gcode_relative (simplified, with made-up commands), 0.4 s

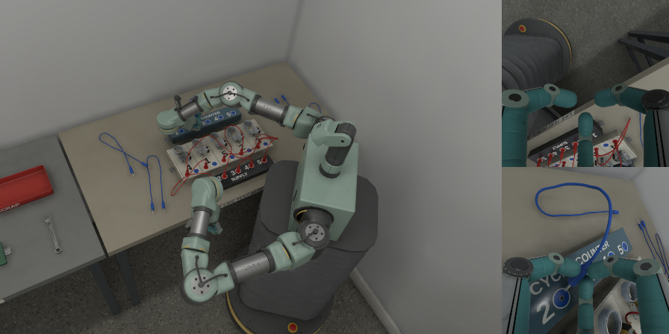R 551 -400 81, -33 -77 -55, -94 25 22, 9, tips 0 -15 131, 9 6 131, -10 6 131. L 383 168 186, 0 0 -100, 81 58 0, 24, tips 0 20 133, 17 -10 132, -17 -10 133. Base. Camera 251 846 1540, 1 -58 -81, -98 -18 11

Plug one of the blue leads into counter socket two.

T1 G91 G1 X-2.7 Y8.7 Z-11.8 A1.0 B-1.1 C-1.0 S0.0
T2 G91 G1 X0.0 Y0.0 Z0.0 A0.0 B0.0 C0.0 S24.0
